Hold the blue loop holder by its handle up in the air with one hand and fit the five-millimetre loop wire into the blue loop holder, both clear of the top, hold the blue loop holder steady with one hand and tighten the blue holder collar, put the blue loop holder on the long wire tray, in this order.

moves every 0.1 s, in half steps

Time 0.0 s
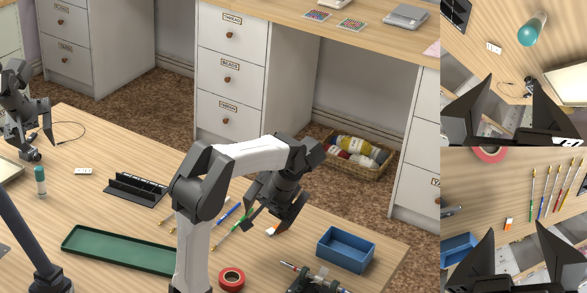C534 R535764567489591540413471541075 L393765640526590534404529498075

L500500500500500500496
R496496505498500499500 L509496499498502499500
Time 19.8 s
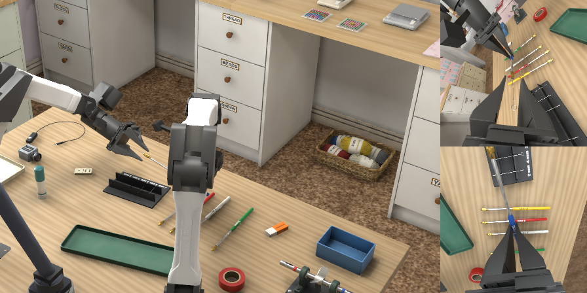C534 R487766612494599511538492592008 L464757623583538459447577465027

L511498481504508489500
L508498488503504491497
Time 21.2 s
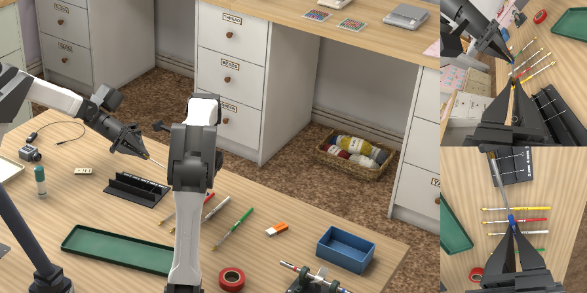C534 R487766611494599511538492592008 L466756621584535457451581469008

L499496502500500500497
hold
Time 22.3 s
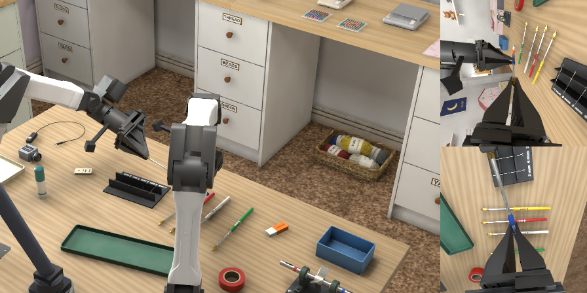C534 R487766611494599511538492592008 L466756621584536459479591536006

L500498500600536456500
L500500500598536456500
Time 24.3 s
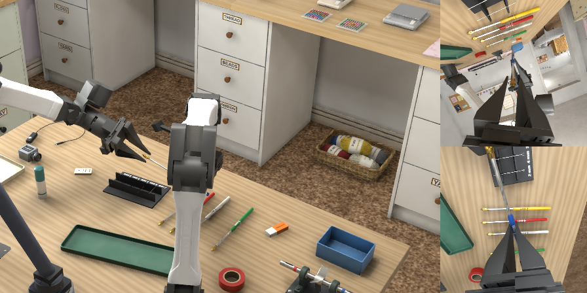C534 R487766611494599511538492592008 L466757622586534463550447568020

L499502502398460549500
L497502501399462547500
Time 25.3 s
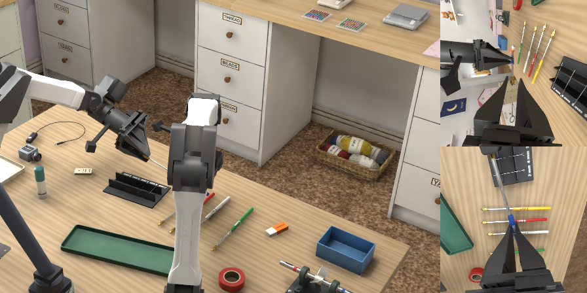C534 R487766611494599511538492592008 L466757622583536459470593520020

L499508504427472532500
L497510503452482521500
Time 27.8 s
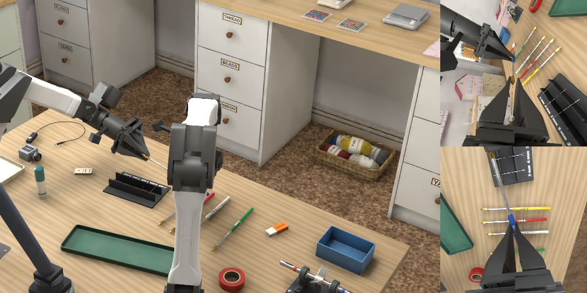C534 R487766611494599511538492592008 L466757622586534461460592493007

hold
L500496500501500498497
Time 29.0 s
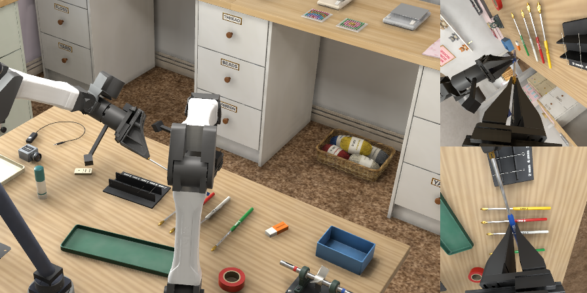C534 R487766611494599511538492592007 L466757622586533461509565575006

L499494496591534458500
L499494496591534458500
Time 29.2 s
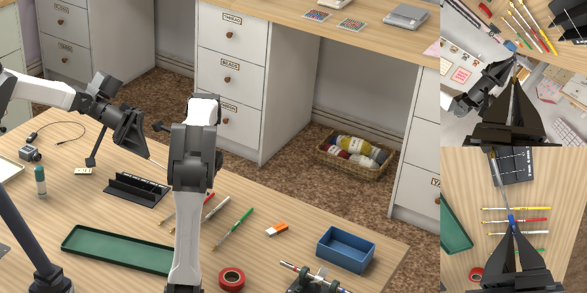C534 R487766611494599511538492592007 L467756622586532461526537589006

L499496496588534459500
L499496497588534459500
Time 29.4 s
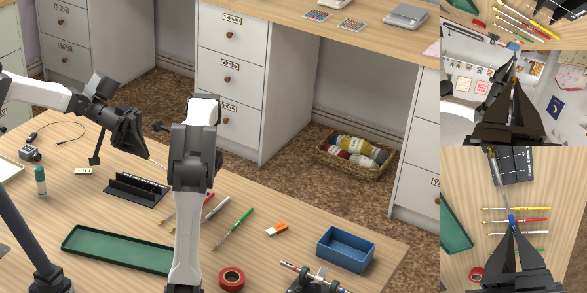C534 R487766611494599511538492592007 L467756621586532460540506591006

L497496497588534459500
L497496497591534458500
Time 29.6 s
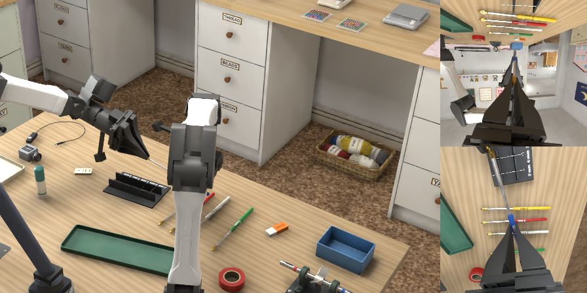C534 R487766611494599511538492592007 L466756621586532460549473583006

L497496497588534459500
L497496497586532460500
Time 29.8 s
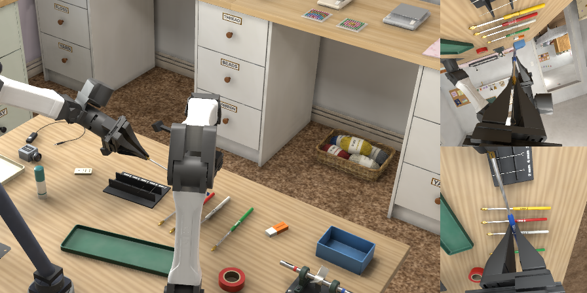C534 R487766611494599511538492592007 L466757621585532459552444564006

L496494499571526466500
L496492499556520473500
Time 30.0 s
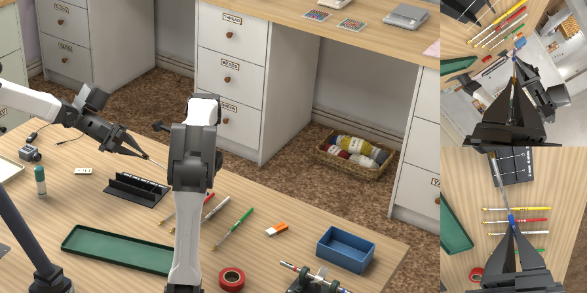C534 R487766611494599511538492592007 L466757621585532459550426545006

L498492499531512483500
hold
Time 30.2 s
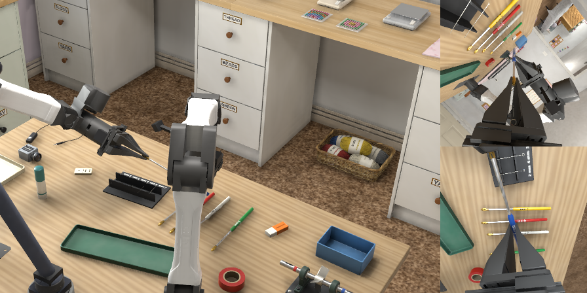C534 R487766611494599511538492592007 L466757621585532459548421538006

L499492496506502496500
hold
L498492499503500497509
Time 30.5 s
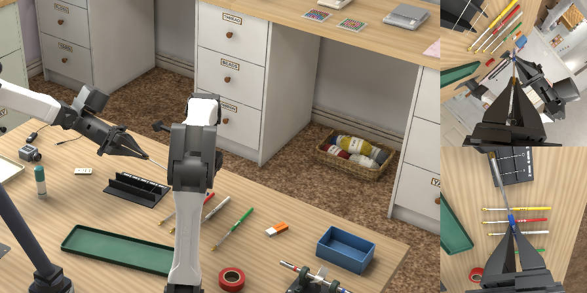C534 R487766611494599511538492592007 L466757621585532459548421537006

hold
L498492499503500497513
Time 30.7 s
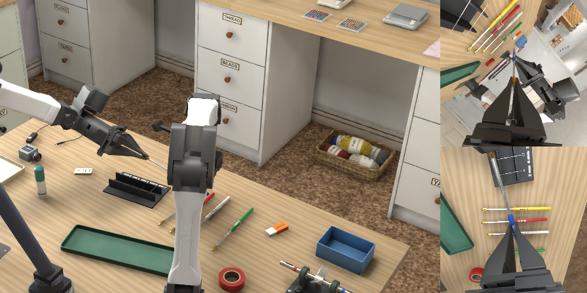C534 R487766611494599511538492592007 L466757621585532459548421538017

hold
L497490497503500497513
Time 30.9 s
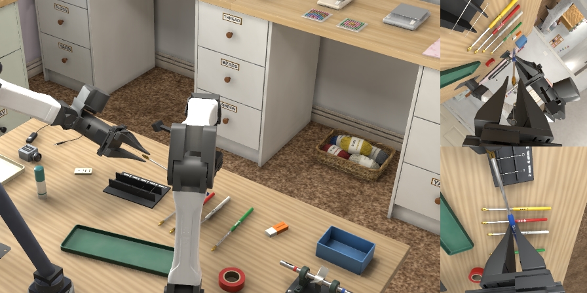C534 R487766611494599511538492592007 L466757621585532459548421538030

L492488499501500498500
L485486501498498499503
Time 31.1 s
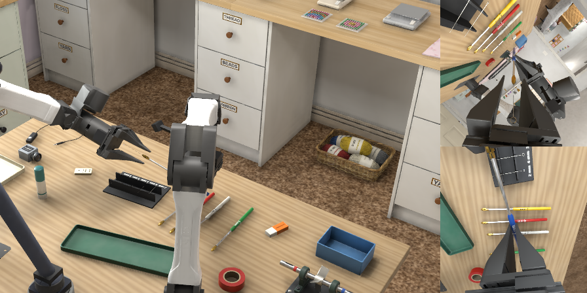C534 R487766611494599511538492592007 L465756621585532459548421538035

L466478505488496504500
L448468509480492508500
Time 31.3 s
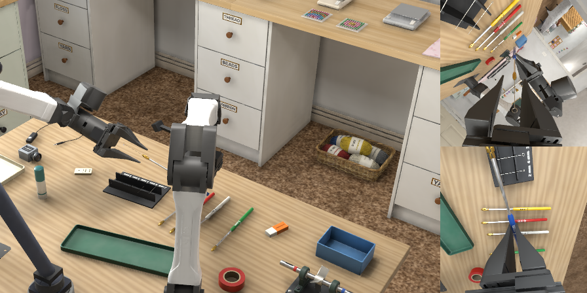C534 R487766611494599511538492592007 L462755622585533459549424542035

L434460513473490512500
R495498502501496503500 L431452516469486515500
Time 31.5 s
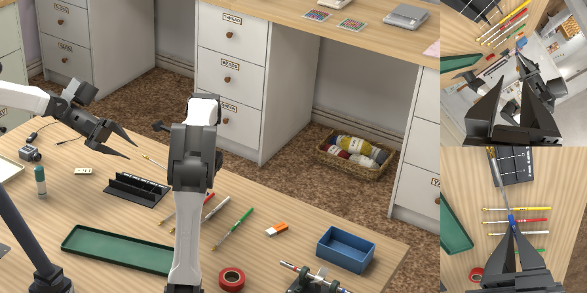C534 R487766611494599511538492592007 L455753624585533459551431551035

R491498497504482501500 L435454517471482517500
R482500492504466499500 L440462515469476521504
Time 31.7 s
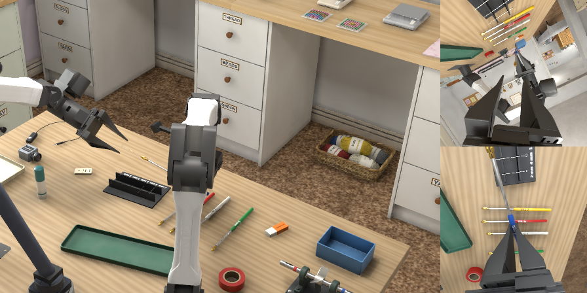C534 R486766611493599511531491595007 L449750626585535462552441561036

R476500485507446498500 L447474513468470525500
R467502480507432498500 L452482517469464527500
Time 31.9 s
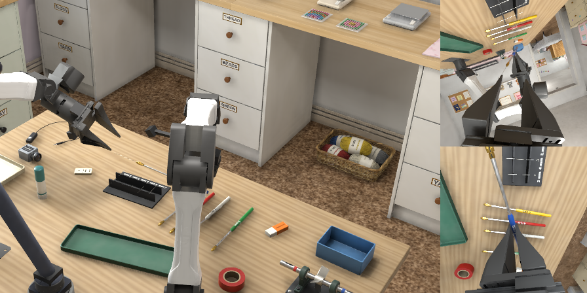C534 R484766609492599511512490599007 L444749627586539466550453573039

R463504479509422499500 L453486520470460530500
R463504479510420497500 L452484521470456530505
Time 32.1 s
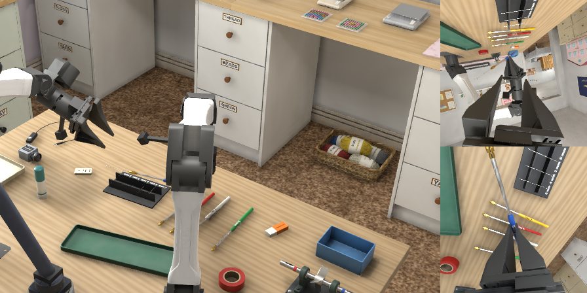C534 R482766607491599511493488599007 L441749628586543471546463581039

R464506481510420497500 L452484521471456528500
R462508481510420497500 L450484521472454526506
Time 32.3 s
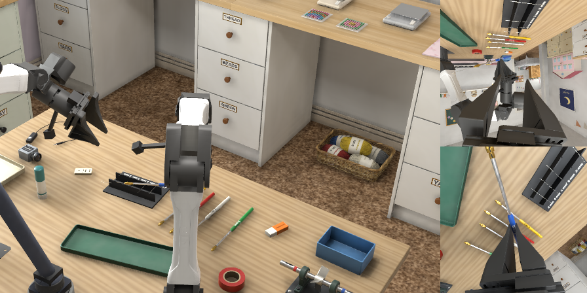C534 R478766604490599511460485591007 L436748630584550481533479592050

R464508483511420498500 L450484523472454526500
R464508483511420498500 L450484523472454524500
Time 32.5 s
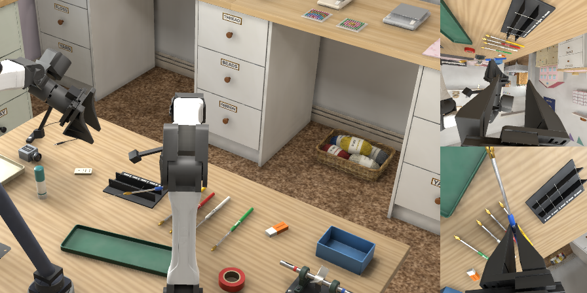C534 R475766602488599512437483576007 L431748632582556488520492598050

R462510481511420498500 L452484521473454522500
R461510478511420498500 L455488518474456519500
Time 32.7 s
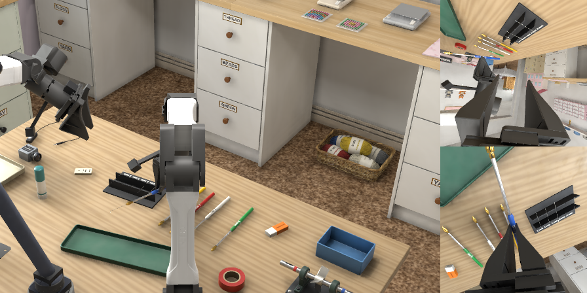C534 R472767600486598512419482556007 L427747634579561494506502600050

R462510476511420498500 L464488513482466515500
R464508475511420498500 L473490510488476511500
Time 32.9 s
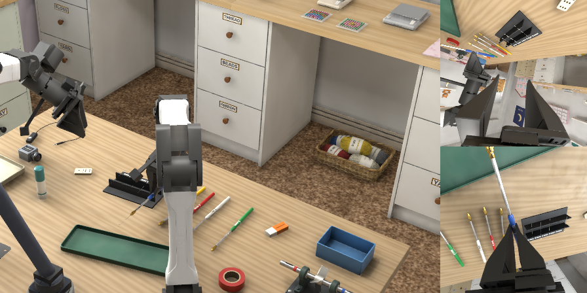C534 R469768597485598511407482532007 L424747635576565498496508600050

R464502475513420498500 L485490507494486506500
R462498474515420499500 L492492506
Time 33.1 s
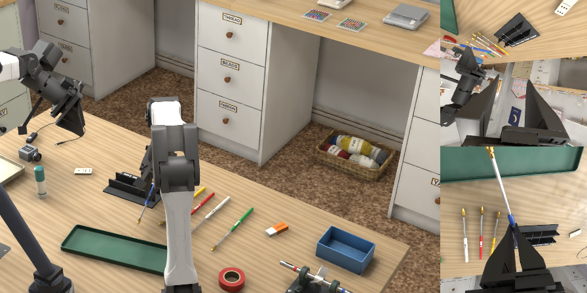C534 R467770595484598510402483505007 L423746636576565499492510599050

R462494476518420498500
R464494477517422500500
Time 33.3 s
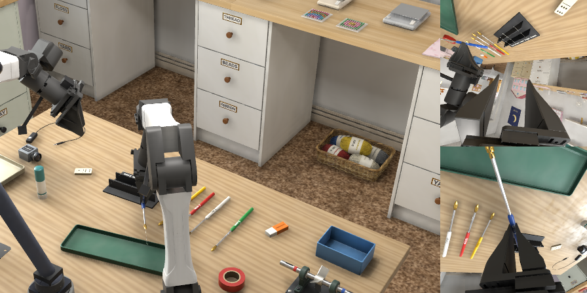C534 R463770592482598509404485478007 L423746636576565499492510599050

R464494477517422500500
R462496474517420500500
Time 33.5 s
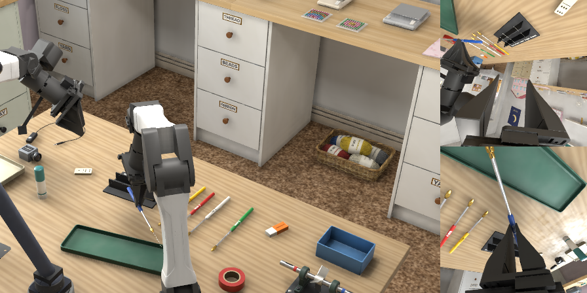C534 R460770590481598509413487453007 L423746636576565499492510599050

R462496474517422500500
R465496473519422500500
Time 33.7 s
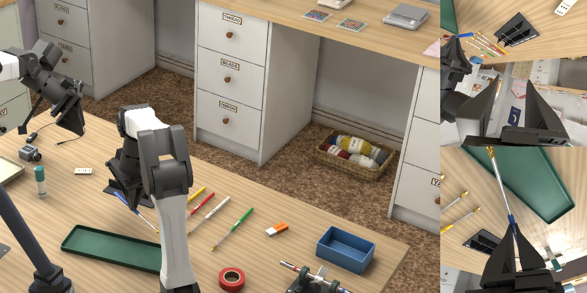C534 R457771587480598508428491431007 L423746636576565499492510599050

R465496473518422502500
R463500472516428501500
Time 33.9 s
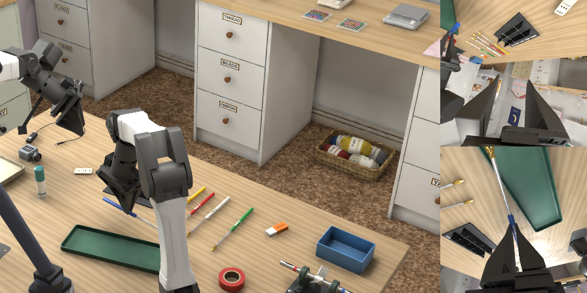C534 R455771585478597508448495415007 L423746636576565499492510599050

R458508468514442503500
R452516462512460502500
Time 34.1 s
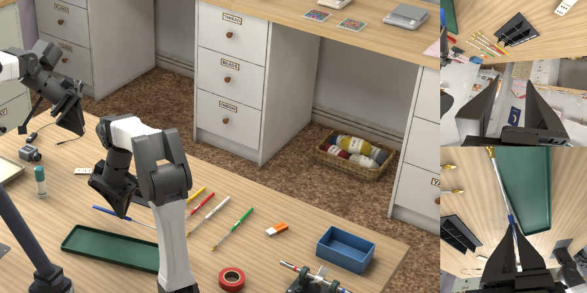C534 R451773581477597507464498407007 L423746636576565499492510599050

R446522460508478503500
R446524460
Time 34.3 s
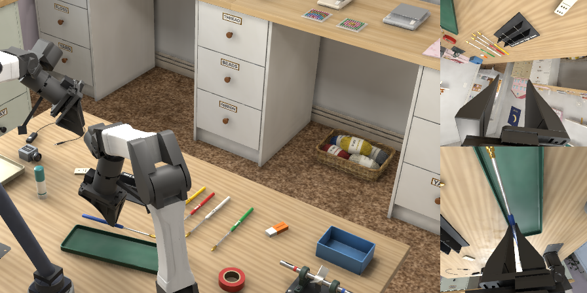C534 R447775578477597507469499405007 L423746636576565499492510599050

R458520468
R472512477
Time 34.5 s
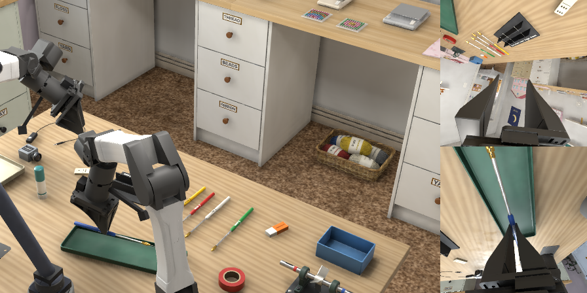C534 R442778574476597506470499405007 L423746636576565499492510599050

R484502490
hold
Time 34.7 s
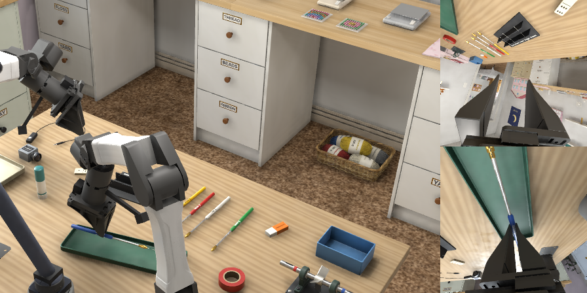C534 R441779573476597506470499405007 L423746636576565500492510599050

R497494501
hold
R499496502
R497508509503496497500
